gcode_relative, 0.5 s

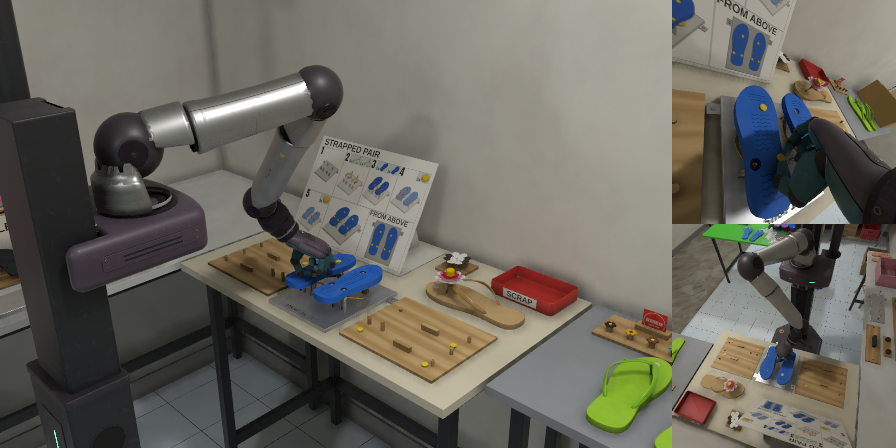R 494 35 49, 0 -1 -100, 77 -64 1, 2, tips 18 34 106, 19 57 107, 7 44 65, -10 42 58, -22 41 53. Base. Camera -463 -1082 800, 63 68 -38, 73 -69 -3

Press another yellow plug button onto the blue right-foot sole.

G91 G1 X-0.2 Y0.6 Z0.6 A0.0 B0.0 C0.0 S18.8
M100 (thumb) -1.1 -9.0 0.6
M100 (index) -0.7 8.9 0.7
M100 (middle) -0.5 -0.2 7.5
M100 (ring) 0.8 -2.9 5.0
M100 (little) -0.8 -1.5 2.5
